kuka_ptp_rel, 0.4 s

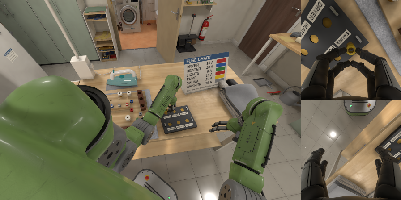R joints -8 -12 85 39 122 145 40, 512 -138 157, 0 0 -100, 0 100 0, 126, tips 18 -74 147, 18 74 147, -18 74 147, -18 -74 147. L joints 4 9 29 72 122 145 33, 537 228 57, -2 0 -100, -9 100 1, 19, tips 18 18 146, 18 -17 146, -18 -6 142, -18 6 142. Torso joints 812. Base. Head 37 53. Camera 95 45 764, 48 37 -80, 60 -80 0

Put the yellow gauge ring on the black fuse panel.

R: PTP_REL {A1 0.05, A2 0.21, A3 -0.17, A4 -0.10, A5 0.07, A6 -0.06, A7 0.01}
L: PTP_REL {A1 -0.24, A2 0.83, A3 -0.73, A4 -0.56, A5 0.67, A6 -0.90, A7 0.92}
L: GRIP(4.4)
